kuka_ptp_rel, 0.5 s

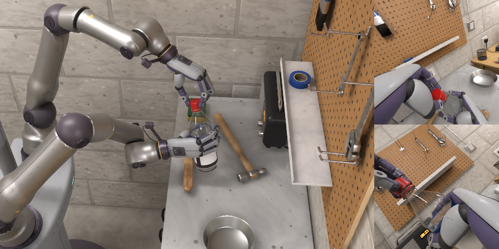R joints -39 51 104 25 -72 46, 624 113 162, 66 75 -2, 72 -63 29, 34, tips 13 17 135, 24 70 137, 5 63 137, -14 72 133. L joints -26 15 89 -25 35 27, 567 112 274, 17 -27 -95, -96 16 -21, 24, tips 17 -34 136, 25 -74 138, 6 -75 137, -14 -71 134. Camera 643 -985 1313, -6 69 -72, 100 9 0

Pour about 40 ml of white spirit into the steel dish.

R: GRIP(18.5)
L: PTP_REL {A1 11.72, A2 13.60, A3 -35.66, A4 45.12, A5 36.01, A6 -81.22}
L: GRIP(9.5)
L: SET_thumb({thumb_x -1.1, thumb_y 1.2, thumb_z 0.8})
